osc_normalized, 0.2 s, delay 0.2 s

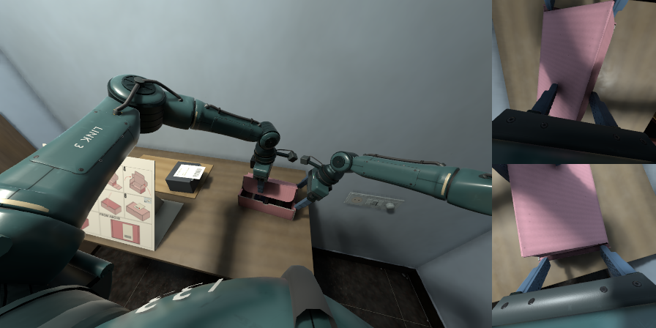R 542 -63 75, 2 43 -90, 100 -4 0, 94. L 523 77 124, 8 -1 -100, -100 5 -8, 60. Base. Camera 107 23 569, 73 21 -65, 28 -96 0

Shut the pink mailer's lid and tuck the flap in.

[0.000, 0.000, 0.000, 0.000, 0.000, 0.000, -0.73, 0.002, -0.001, -0.015, 0.000, 0.000, 0.000, -0.08, 0.000, 0.000, 0.000]
